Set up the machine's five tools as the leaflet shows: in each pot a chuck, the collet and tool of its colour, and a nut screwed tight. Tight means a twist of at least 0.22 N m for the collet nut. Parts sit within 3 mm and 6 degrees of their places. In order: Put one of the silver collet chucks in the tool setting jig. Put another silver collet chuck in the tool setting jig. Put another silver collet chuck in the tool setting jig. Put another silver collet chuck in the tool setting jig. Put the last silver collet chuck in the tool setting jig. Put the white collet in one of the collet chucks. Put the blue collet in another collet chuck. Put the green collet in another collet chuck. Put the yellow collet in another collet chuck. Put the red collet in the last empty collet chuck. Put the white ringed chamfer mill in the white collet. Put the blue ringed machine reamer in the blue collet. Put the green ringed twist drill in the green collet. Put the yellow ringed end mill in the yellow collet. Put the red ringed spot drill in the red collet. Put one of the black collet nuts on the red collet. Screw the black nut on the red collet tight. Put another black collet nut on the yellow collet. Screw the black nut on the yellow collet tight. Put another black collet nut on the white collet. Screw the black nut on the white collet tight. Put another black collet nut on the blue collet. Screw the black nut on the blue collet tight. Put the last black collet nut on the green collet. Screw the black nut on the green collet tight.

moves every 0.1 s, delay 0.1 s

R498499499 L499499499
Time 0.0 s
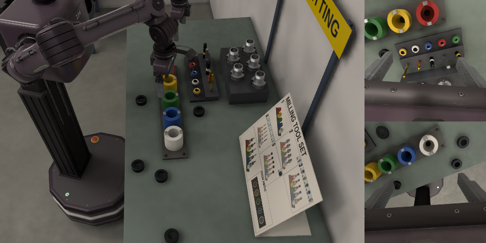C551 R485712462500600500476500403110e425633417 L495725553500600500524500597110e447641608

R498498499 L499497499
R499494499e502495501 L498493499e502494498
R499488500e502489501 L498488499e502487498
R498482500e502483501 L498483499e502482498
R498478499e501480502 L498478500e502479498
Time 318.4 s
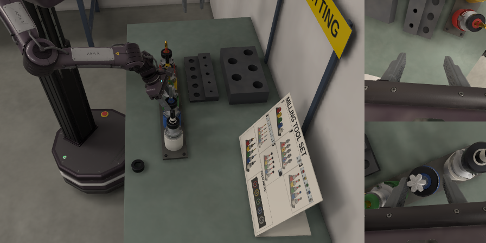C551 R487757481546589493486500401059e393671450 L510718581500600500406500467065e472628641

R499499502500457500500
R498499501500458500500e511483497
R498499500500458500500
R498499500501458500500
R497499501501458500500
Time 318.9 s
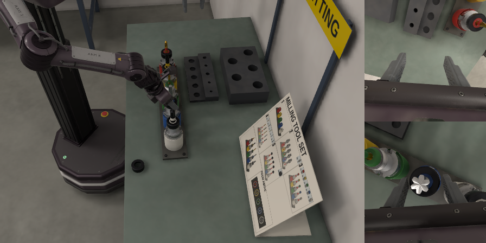C551 R487757482534589532568500427059e398660447 L510718582500600500406500467065e472628642

R497499501500458500480
R498499501500458500500
R498499501500464500500
R498498501500493500500
R498499501500524500500e478504473
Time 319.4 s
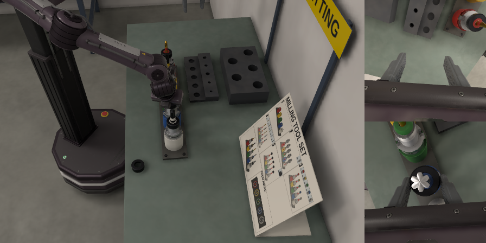C551 R487757482510589545597501477050e413656461 L511718582500600500406500467065e472628642

R498499500500539499500
R498498500500542499500
R499498500500543500500
R499498500501543500500
R500498500501542500500e484515497
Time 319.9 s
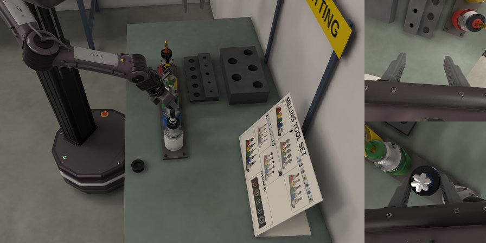C551 R487757482537589527560499420050e397661447 L510718581500600500406500467065e472628642

R500498499501542500500
R500498499501542499500
R500498499501542499500e503515512
R500498499501542499500
R500498498501542499510
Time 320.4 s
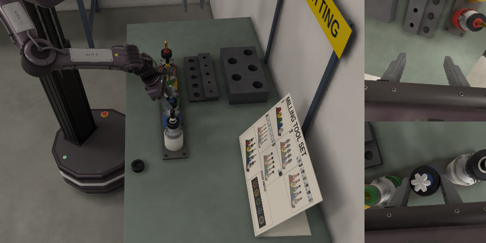C551 R487757482544589488476499403050e393672451 L510718582500600500406500467065e472628642

R499498498501542499509
R499498498501538499500
R499498498500509499500e506501508
R499499500501476500500
R498500498501461500500
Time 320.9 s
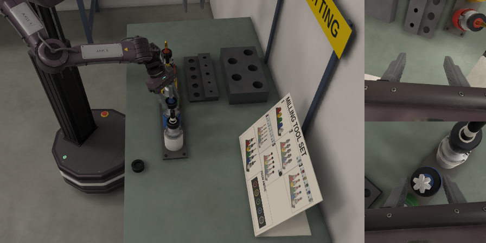C551 R488757482539589475447500415059e395676457 L510718582500600500406500467065e472628641

R497500500501457500500
R497499501500456500500e494479478
R498499502500457499500
R499499502501457500500
R498500501501457500500e510483497
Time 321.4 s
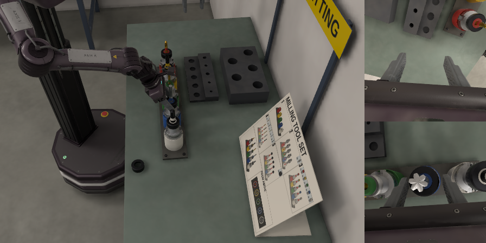C551 R487757482545589512525500403059e392666446 L510718582500600500406500467065e472628642

R498499500500458500500
R498499500500459500500
R498499501501458500500
R497499501500458500480
R497499501500459500500
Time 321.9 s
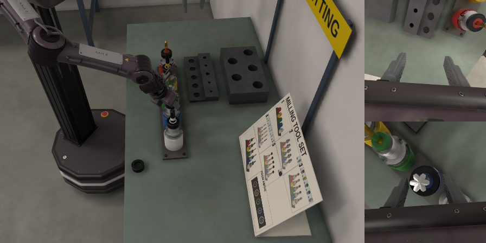C551 R487757482526589539583500444059e401659449 L510718582500600500406500467065e472628642

R497499501500462500500
R498498501500487500500
R499498501500519500500e483503479
R497499499500536499500
R498499499500541499500
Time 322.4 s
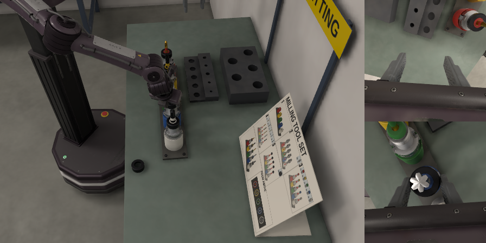C551 R487757482522589541589500454049e405658453 L510718582500600500406500467065e472628642

R498498499501542500500
R499498499501543500500
R499498499501543500500e482514494
R499498499501542500500
R499498499501542500500
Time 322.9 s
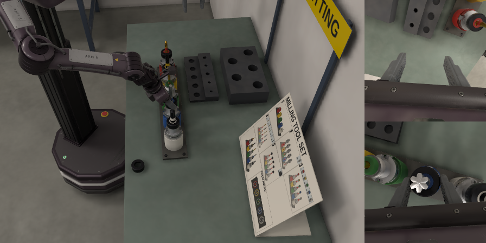C551 R487757482543589516536499407049e392665446 L510718582500600500406500467065e472628642

R499498499501542500500
R499498499501542500500
R499498498501542499510e511517522
R499498498500542499509
R499498498500542500500
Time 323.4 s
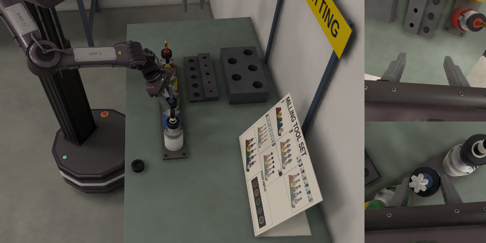C551 R487757482542589480457500410049e393675453 L510718582500600500406500467065e472628642

R498498499501531500500
R496500501501513500500
hold
hold
hold
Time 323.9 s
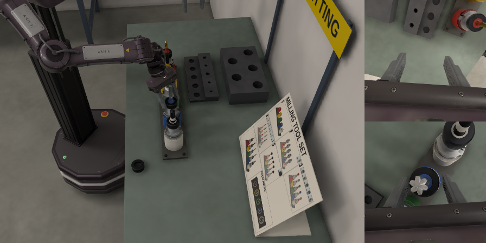C551 R487757481532589467428500431058e396681463 L510718582500600500406500467065e472628641

hold
R499500500500497500500
R500499500500482499500
R499499500500467499500e493479471
R498499499500460500500
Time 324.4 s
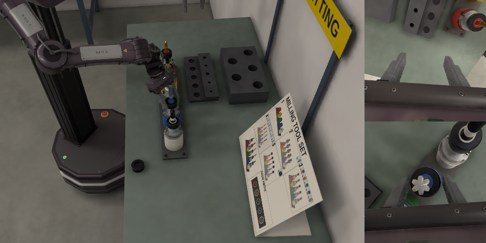C551 R487757482540589476449500414058e394677456 L510718582500600500406500467065e472628642

R498499499500459500500
R498499501500459500500
R499499502500458500500
R499499501501458500500e504482491
R499499500501459500500
